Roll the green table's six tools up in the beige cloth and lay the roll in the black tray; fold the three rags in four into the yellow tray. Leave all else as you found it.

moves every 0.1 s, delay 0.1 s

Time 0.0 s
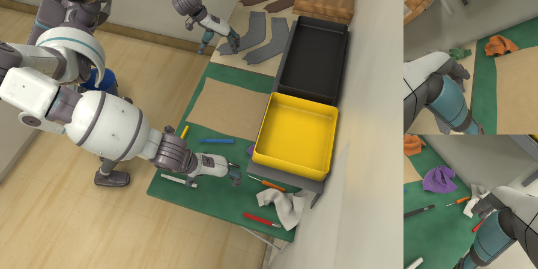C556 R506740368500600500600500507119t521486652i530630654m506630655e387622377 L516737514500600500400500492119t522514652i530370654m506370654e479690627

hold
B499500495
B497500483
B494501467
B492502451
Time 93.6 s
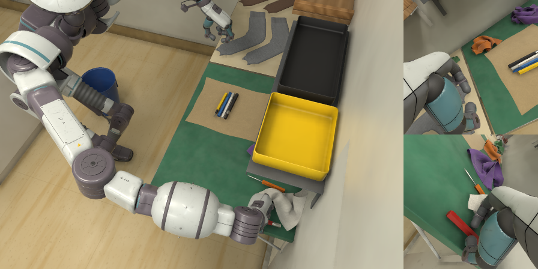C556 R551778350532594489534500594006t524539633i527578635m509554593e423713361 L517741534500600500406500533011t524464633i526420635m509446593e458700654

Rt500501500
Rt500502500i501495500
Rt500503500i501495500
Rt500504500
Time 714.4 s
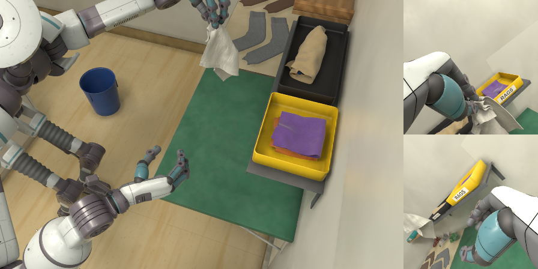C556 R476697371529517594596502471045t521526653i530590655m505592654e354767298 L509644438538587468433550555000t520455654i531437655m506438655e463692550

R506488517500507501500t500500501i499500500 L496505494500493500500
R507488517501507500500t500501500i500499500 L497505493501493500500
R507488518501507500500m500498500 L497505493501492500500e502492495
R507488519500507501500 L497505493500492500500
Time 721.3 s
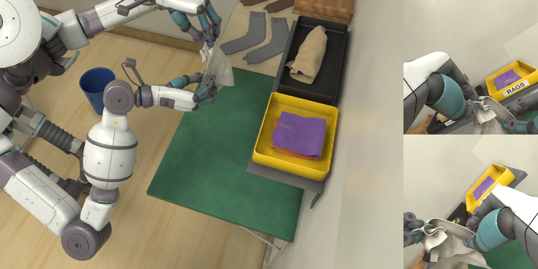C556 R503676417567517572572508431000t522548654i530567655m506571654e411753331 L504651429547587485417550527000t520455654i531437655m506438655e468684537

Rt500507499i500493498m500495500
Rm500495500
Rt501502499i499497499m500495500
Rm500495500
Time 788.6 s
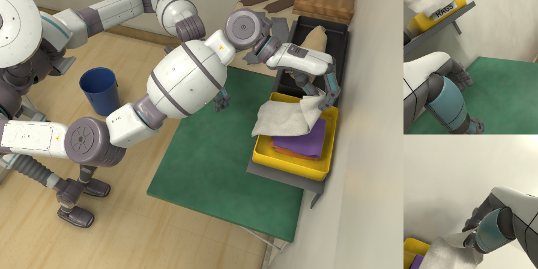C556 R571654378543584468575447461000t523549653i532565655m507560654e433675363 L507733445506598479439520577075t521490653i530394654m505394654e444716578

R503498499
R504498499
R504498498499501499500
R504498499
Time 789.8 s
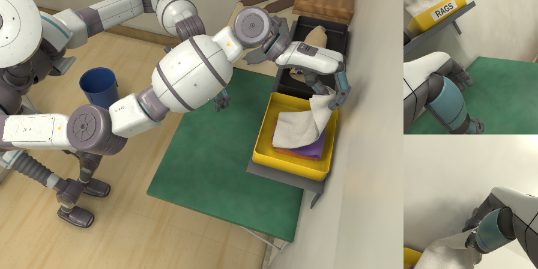C556 R576651376543584467574446460000t523549653i532565655m507560654e434671371 L507733445506598479439520577075t521490653i530394654m505394654e444716578

hold
hold
hold
hold
hold
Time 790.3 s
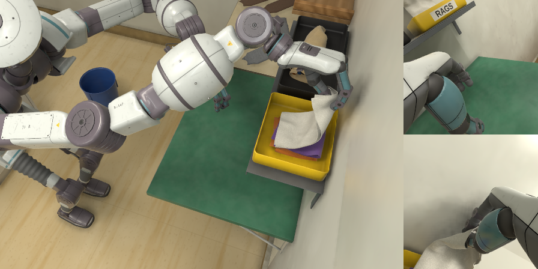C556 R576651376543584467574446460000t523549653i532565655m507560654e434670371 L507733445506598479439520577075t521490653i530394654m505394654e444716578

R500501500
R501502500
R501505500
R501507500
R500509499500501500500
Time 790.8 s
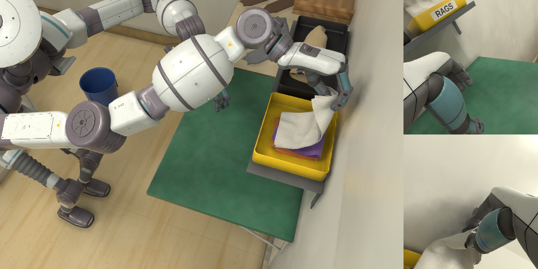C556 R577652376543584467574446460000t523549653i532565655m507560654e434671370 L507733445506598479439520577075t521490653i530394654m505394654e444716578

R500509500
R501510500500501500500
R501510500
R501510500
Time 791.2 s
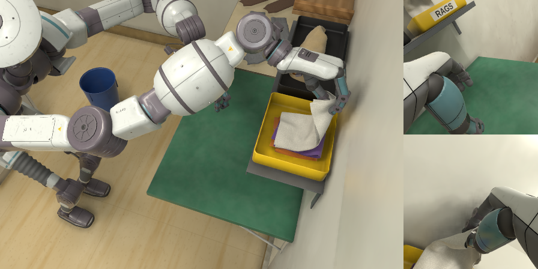C556 R577656376543584466573446459000t523549653i532565655m507560654e435673369 L507733445506598479439520577075t521490653i530394654m505394654e444716578

R500509499
R500509499
R499508500
R499508501500500501500
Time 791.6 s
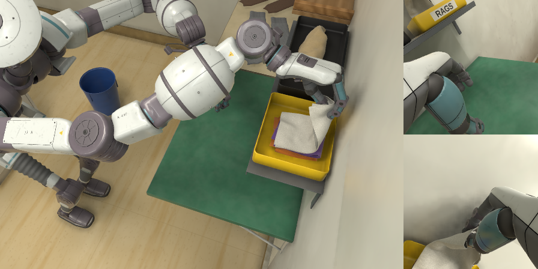C556 R577660376543584466573446459000t523549653i532565655m507560654e435676367 L507733445506598479439520577075t521490653i530394654m505394654e444716578

R499507501
R499508501501500501500
R498508501501500501500
R498508500501500502500
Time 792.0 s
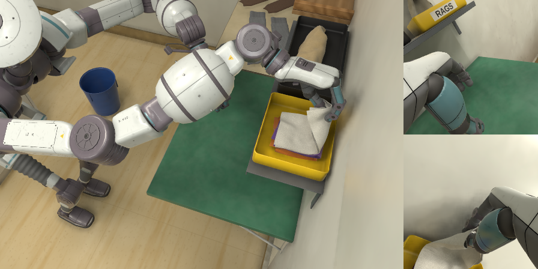C556 R576663376542584466574447458000t523549653i532565655m507560654e435678365 L507733445506598479439520577075t521490653i530394654m505394654e444716578

R498507500501500502500
R497507500501501502500
R497507501501501502500
R497506501501500502500e499499497
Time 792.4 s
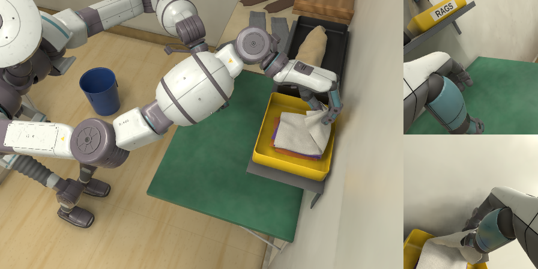C556 R575667377540586467575449457000t523549653i532565655m507560654e435679365 L507733445506598479439520577075t521490653i530394654m505394654e444716578

R496506501502500503500
R495505501502500503500
R495506502502500503500
R496506502502500503500
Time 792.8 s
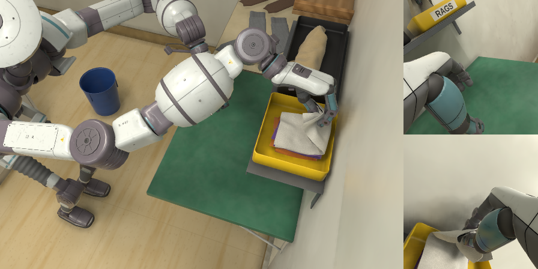C556 R573669377537588469577453456000t523549653i532565655m507560654e435679363 L507733445506598479439520577075t521490653i530394654m505394654e444716578

R496506502502500503500
R495506502501500503500
R495506501501500503500
R495506501502500503500
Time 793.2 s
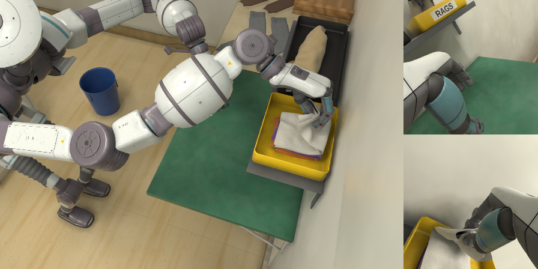C556 R571672378533590471578457455000t523549653i532565655m507560654e435680363 L507733445506598479439520577075t521490653i530394654m505394654e444716578

R495506502502500504500
R495506502502500504500
R495505502502500504500
R495505502502500503500
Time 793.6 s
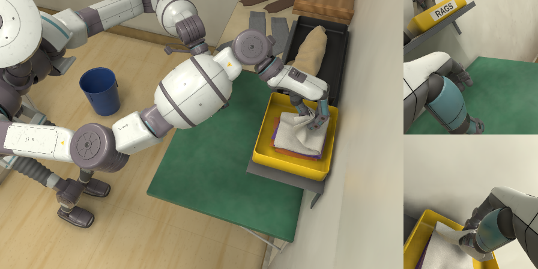C556 R569674379528592474580462454000t523549653i532565655m507560654e435681362 L507733445506598479439520577075t521490653i530394654m505394654e444716578

R494505502502500503500
R494506502502500503500
R494506502502500503500
R494506502501500503500
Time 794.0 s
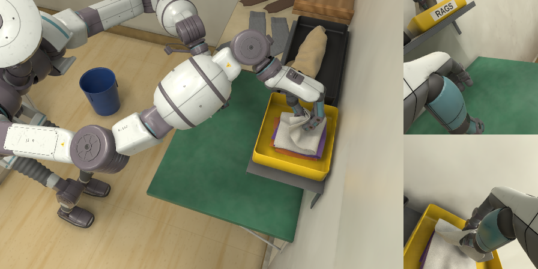C556 R566677380525594476582467453000t523549653i532565655m507560654e435682361 L507733445506598479439520577075t521490653i530394654m505394654e444716578

R493505502501500503500
R493505502501500503500
R494504502502500502500
R496503501501500502500
